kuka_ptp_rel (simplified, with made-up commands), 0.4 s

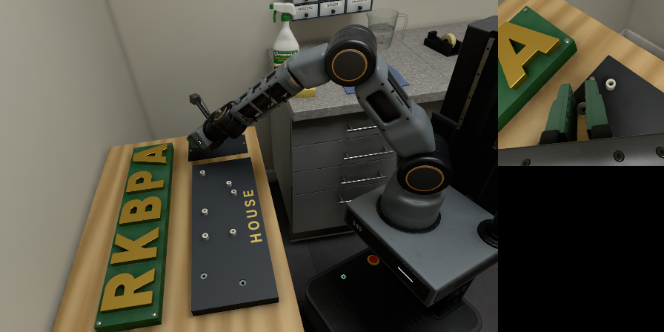R joints 44 30 100 -100 14 -70, 472 -458 924, 39 -70 -59, -87 -49 0, 13. Torso joints 406. Base. Camera 654 380 1523, -29 -70 -65, -89 45 -9

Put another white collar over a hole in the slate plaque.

PTP_REL {A1 -5.81, A2 -6.74, A3 8.01, A4 2.36, A5 -7.30, A6 -7.40}
GRIP(0.5)
